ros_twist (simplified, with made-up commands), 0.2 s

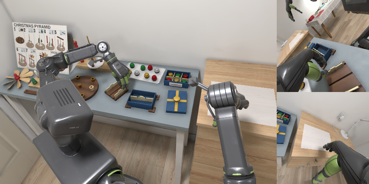R 474 -290 227, 0 0 -100, 100 0 0, 96, tips 15 -12 123, 21 106 124, 4 106 125, -13 107 122, -28 104 102. L 425 252 65, -1 -8 -100, -1 100 -8, 15, tips 15 -32 125, 24 -62 126, 6 -62 125, -10 -40 66, -21 -39 60. Base. Camera -12 -449 848, 42 55 -72, 71 -69 -11

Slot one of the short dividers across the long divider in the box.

right_twist: {linear: {x: 0.000, y: 0.000, z: 0.000}, angular: {x: 0.00, y: 0.00, z: 0.00}}
right_gripper: {position: 0.096}
right_thumb: {thumb_x: 0.000, thumb_y: 0.000, thumb_z: 0.000}
right_index: {index_x: 0.000, index_y: 0.000, index_z: 0.000}
right_middle: {middle_x: 0.000, middle_y: 0.000, middle_z: 0.000}
right_ring: {ring_x: 0.000, ring_y: 0.000, ring_z: 0.000}
right_little: {little_x: 0.000, little_y: 0.000, little_z: 0.000}
left_twist: {linear: {x: -0.001, y: 0.005, z: -0.025}, angular: {x: 0.00, y: 0.00, z: 0.00}}
left_gripper: {position: 0.015}
left_thumb: {thumb_x: 0.000, thumb_y: 0.000, thumb_z: 0.000}
left_index: {index_x: 0.000, index_y: 0.000, index_z: 0.000}
left_middle: {middle_x: 0.000, middle_y: 0.000, middle_z: 0.000}
left_ring: {ring_x: 0.000, ring_y: 0.000, ring_z: 0.000}
left_little: {little_x: 0.000, little_y: 0.000, little_z: 0.000}
cmd_vel: {linear: {x: 0.000, y: 0.000}, angular: {z: 0.00}}
